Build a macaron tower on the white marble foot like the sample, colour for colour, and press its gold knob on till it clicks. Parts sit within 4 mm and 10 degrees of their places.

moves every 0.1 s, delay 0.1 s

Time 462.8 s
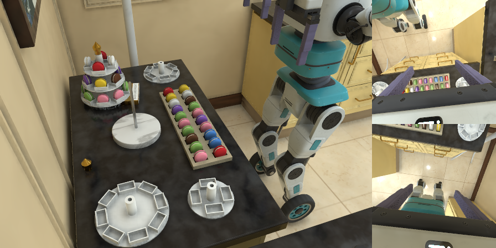C541 R565608530500600500469500595128e552553604 L574609448500600500531500405128e646553427

hold
B504500498
B515500491
B529500483
B542499475
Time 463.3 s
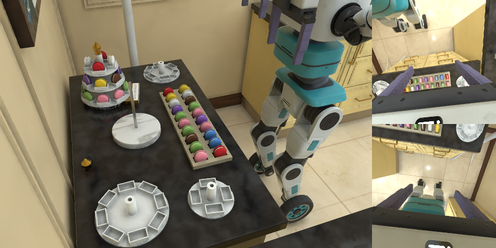C541 R560608531499600500472500596128e548553604 L567609448499600500529500404128e637553425

B551498469
B557498465
L499500501 B559498465
B558498466
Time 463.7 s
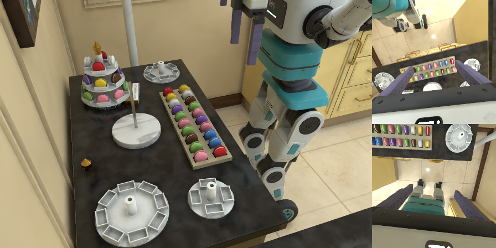C541 R535608532500600500482500598128e531553607 L533609449500600500519500402128e601553419

B552499469
B543499474
B531499481
B517499489
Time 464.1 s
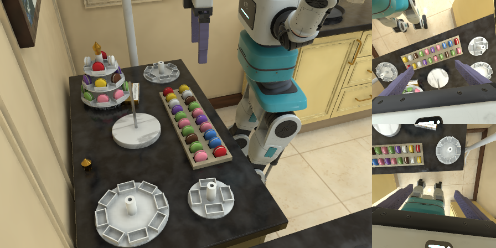C541 R514608536500600500490500599128e517553610 L506610453501600500511500401128e572553418

L503499500
hold
hold
hold
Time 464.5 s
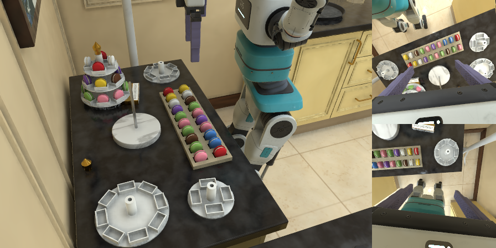C541 R514608536500600500490500600128e517553610 L506609454500600500510500401128e570553418

hold
hold
hold
hold
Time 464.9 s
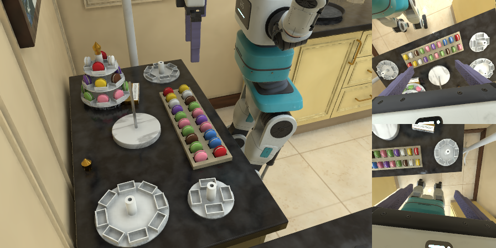C541 R514608536500600500490500600128e517553610 L505609454500600500510500401128e570553418

L499500500
L496501499500499502500
L493502497499498504500
L489503495499497506500
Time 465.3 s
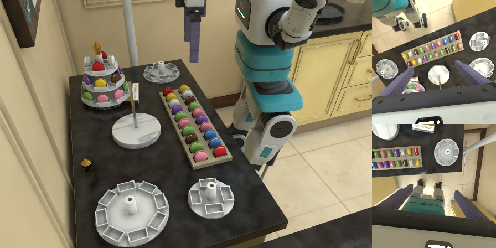C541 R514608536500600500490500600128e517553610 L504610453498600500511500401128e570553418

L484503493499496508500
L480503492499495511500
L476502490499494514500
L473501489500493516500
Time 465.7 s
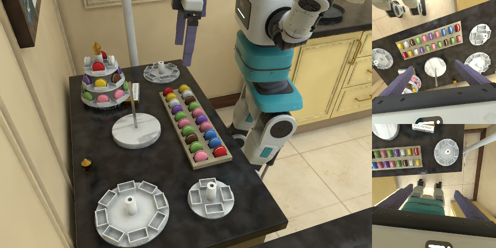C541 R514608536500600500490500600128e517553610 L495611449481598497519501402128e573555415

L470499489500494517500
L467497490500494519500
L465493491501495521500
L464488492501496523500e512508492
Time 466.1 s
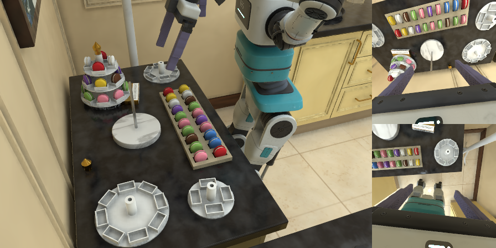C541 R514608536500600500490500600128e517553610 L481610445455589495527508404128e576559412

L464483495502498525500e513509493
L465478499503500526500e513512491
L468473504504503527500e512514490
L471467509504506528500e513514490
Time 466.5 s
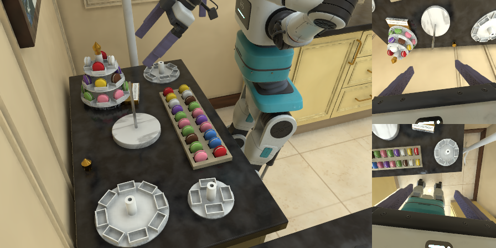C541 R514608536500600500490500600128e517553610 L465601444425566498521522405128e581563409

L477461514503509529500e512516490
L484457519500512529500e512517490
L492455524498515529500e512518491
L500455526494517528500e512517492
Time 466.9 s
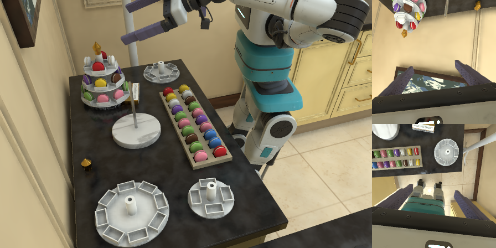C541 R514608536500600500490500600128e517553610 L458582452405528514493526404128e587570405

L507456527490518527500e511516493
L514460528486519526500e510515494
L521467528481519526500e510515495
L526474528477518526500e510515495
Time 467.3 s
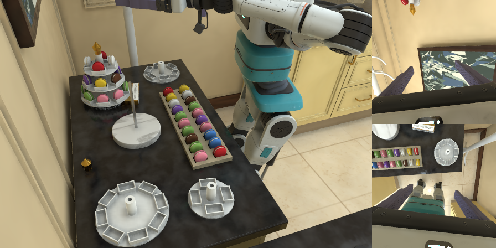C541 R514608536500600500490500600128e517553610 L464565464408496539461496408128e592576402

L529485528475517524500
L532496528472517522500
L533507527470517521500e507513496
L533519524469516520500e505515496
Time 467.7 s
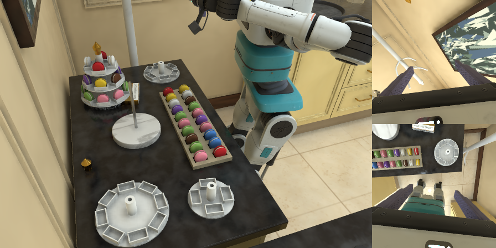C541 R514608536500600500490500600128e517553610 L477562476425490565450445433128e595582401

L532532520468516517500e505515496
L531541515467516515500e504513497
L528549508466515512500e503512497
L525556500466513510500e502513498
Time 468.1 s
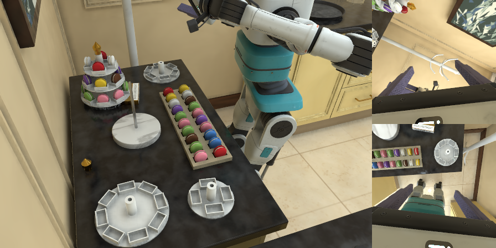C541 R514608536500600500490500600128e517553610 L491580483443511581456412481128e597588399

L521560492466512508500e501512498
L518561484466512505500e499509498
L515560476467510503500e499510498
L512558469468509502500e498510498
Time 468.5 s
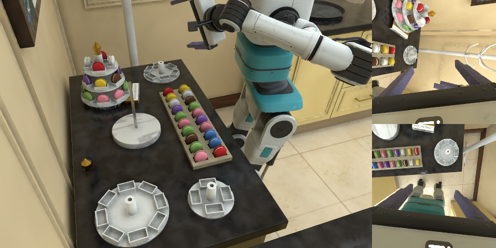C541 R514608536500600500490500600128e517553610 L499606477454547575466412534128e598593399

L510553464469508501500e496510498
L508548460470506500500e496510498
L506542456471504499500e496509498
L505536455473503498500e495508498
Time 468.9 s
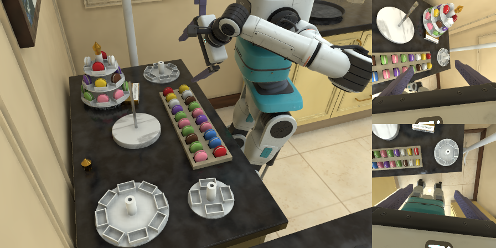C541 R514608536500600500490500600128e517553610 L503627460460576551472437572128e597596398

L505530455475502497500e494508498
L504524455476501497500e493505499
L504518457478501497500e496505498
L504513461481500497500e496506498
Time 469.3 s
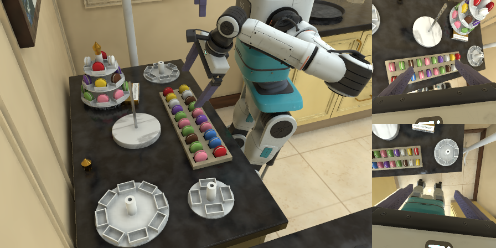C541 R514608536500600500490500600128e517553610 L505638442464590525473464589128e595598397

L504509464483499497500e495505499
L504506468485499497500e496503499
L504504473487499498500e496503499
L503503478489499498500
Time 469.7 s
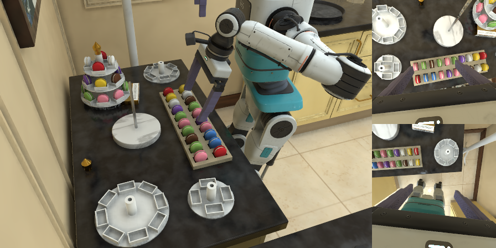C541 R514608536500600500490500600128e517553610 L507642426469595501471490595128e594600397

L502501482492499498500
L502501487494499499500
L502500492496499499500
L501500496
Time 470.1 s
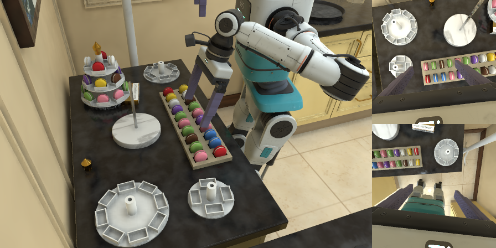C541 R514608536500600500490500600128e517553610 L508642420471595491469500595128e593601397

hold
hold
hold
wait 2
R503504509500500500460 L500511500500500500460
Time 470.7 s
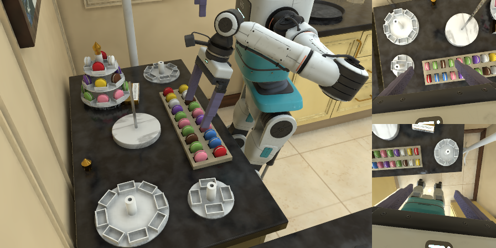C541 R514608536500600500490500600128e517553610 L508642419471595491469500595128e593601397

R506509520500500500460 L500525500500500501460
R510514531500500500460 L501537501500500501460
R513517539500500500460e508512539 L501543501500500500460
R513518542500500500460e512514543 L500539500500500500460
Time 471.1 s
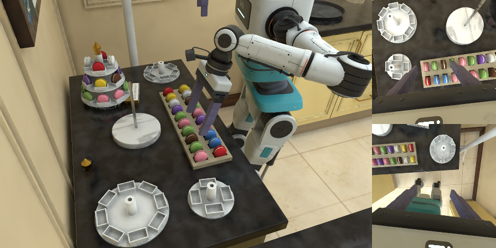C541 R518614549499600499490500600088e519557624 L508657419471595491469500595088e597599398

R513519543500500500462e514517542 L500529501500500500460
R514519543e516520541 L501515501500500500460
R514518541501500499500e517521538
R511514534 L500500499
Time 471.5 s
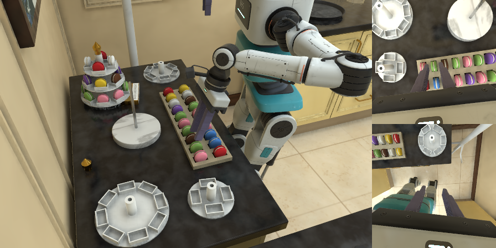C541 R524622567499600499490501600050e526565642 L508665420471595491469500595031e597598398

R508510524
R504506512
L500500500
R500500500
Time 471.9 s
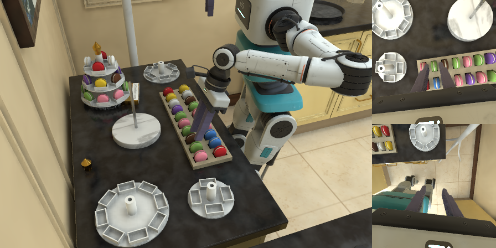C541 R526625574500600499490501600050e529570648 L508665419471595491469500595031e597598398

hold
L500501500
L500508500
L500516500
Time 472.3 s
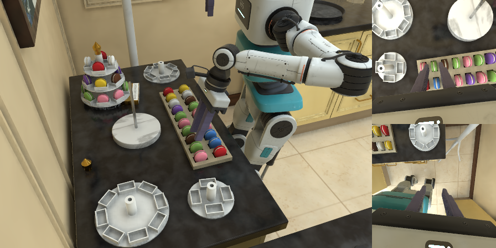C541 R526625574500600500490500600050e529570648 L508666419471595490469500595031e597598398

L501522500
L501525499
L501522499499500501500
L500516500
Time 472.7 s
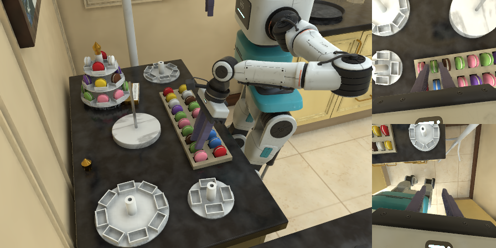C541 R526625574500600500490500600050e529570648 L508675419471595490469500595031e597598398

L500509500
hold
L500500500
L500499500500500500486
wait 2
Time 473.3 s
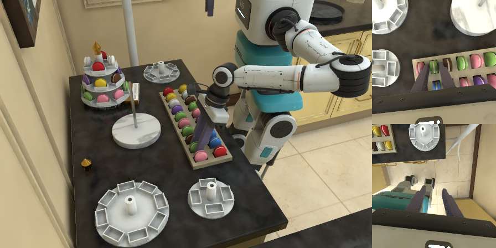C541 R526625574500600500490500600050e529569648 L508678419470595490469501595031e596599397

L500500500
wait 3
L500500500500500500494
hold
hold
L500489500
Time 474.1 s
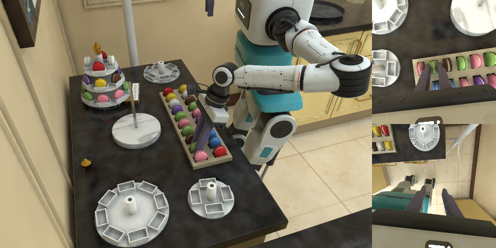C541 R526625574500600500490500600050e529569648 L508678419470595490469501595021e596599397

L499476499
L493467495
L484466489
L471478479
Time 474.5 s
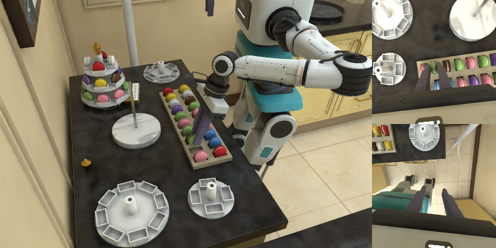C541 R526625574500600500490500600050e529569648 L505666417470595490469500595021e595599397

L460491471
L455498468
L455499468
L456500468499499501500e461517503
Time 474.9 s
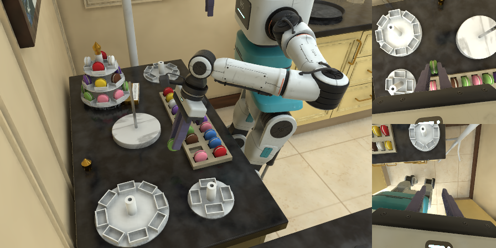C541 R526625574500600500490500600050e529569648 L486663404471595491469500595021e579609396

L455500468e459513506
L454499467
L456501468
L459508470
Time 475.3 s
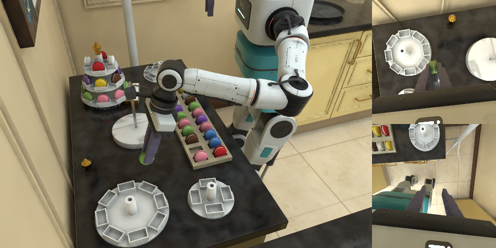C541 R526625574500600500490500600050e529570648 L467663390471595492469499595021e560614400

L465515474
L478521483498499501500
L490522491
L497514496
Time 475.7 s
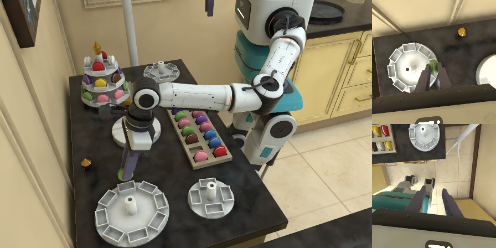C541 R526625574500600500490500600050e529570648 L457672383471595490468500595021e550617405

hold
L500500499
hold
L500501500
L500503500
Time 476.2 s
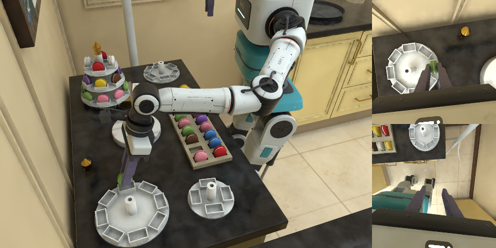C541 R526625574500600500490500600050e529570648 L457673382470595490468500595021e550618405

L500506499
L500508499
L501510499501500499500
L501510500
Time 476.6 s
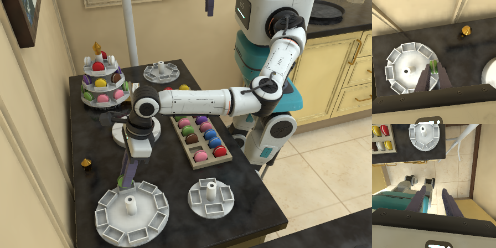C541 R526625574500600500490500600050e529570648 L457676382471595490468500595021e550619405

L500509500500500500510
hold
L500501500
hold
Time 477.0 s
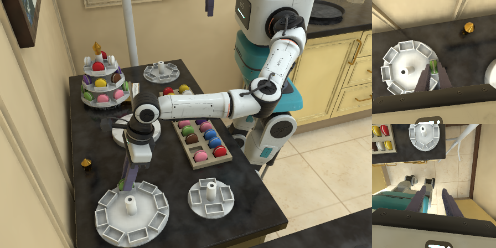C541 R526625574500600500490500600050e529570648 L457678382471595490468500595031e550620406

hold
hold
L500490499
L501480497
L503472488500500501500
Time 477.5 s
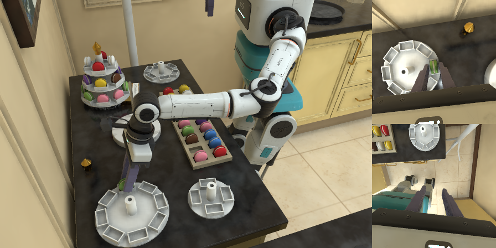C541 R526625574500600500490500600050e529570648 L457676381471595490468500595031e550618405

L506470477500500502513
L510475465499501502500
L511484460499501502500
L508496469
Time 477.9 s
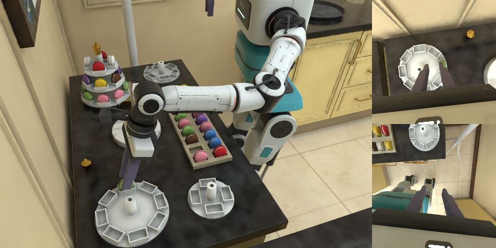C541 R526625574500600500490500600050e529570648 L461664370469594490469500595044e550613404

L504506482499500501500
L501507492
L501503497
hold
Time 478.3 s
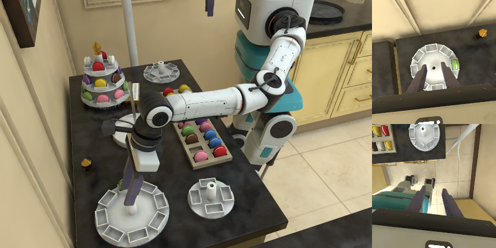C541 R526625574500600500490500600050e529570648 L462666363467594490469500595044e550614404

hold
L500507500
L500515500
L500521500
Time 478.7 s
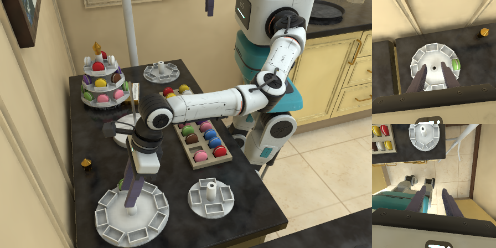C541 R526625574500600500490500600050e529570648 L462669363467594489469500595044e551615404

L500523500
L500520500
L500515500
L501508500
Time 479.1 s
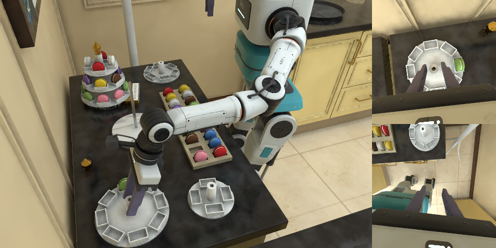C541 R526625574500600500490500600050e529570648 L462677363467594489469500595044e551618405

hold
hold
L500499500500500500460
L500500500500500500460
L500500500500500500460
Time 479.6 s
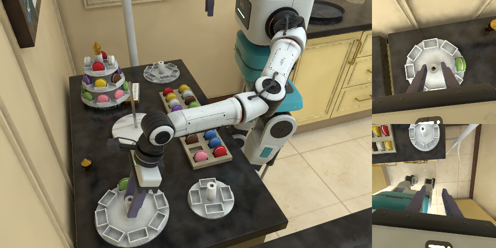C541 R526625574500600500490500600050e529570648 L463678363467594489469500595042e551618404

L500500500500500500469
hold
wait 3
L500488501500499500500
L499475504500497500500
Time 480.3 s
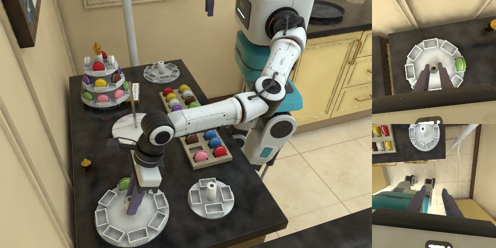C541 R526625574500600500490500600050e529570648 L463678363468594489469500595026e551618404

L498464514500492500500
L498460524500486500500
L498462528500483500500
L498467530501482500500
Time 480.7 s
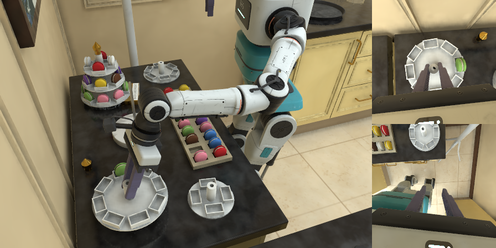C541 R526625574500600500490500600050e529570648 L462662370470594484454501589026e552613403

L497470532501481500500
L498470533500481500500
L498470533500481500500
L498470532500481500500
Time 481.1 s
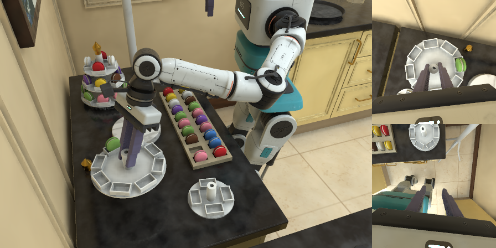C541 R526625574500600500490500600050e529570648 L461651382475594477434500575026e549611405

L498470532500481500500
L498470533500481501500
Re500500500 L498470533501481501500e478483515
L498471533501481500500e481476516
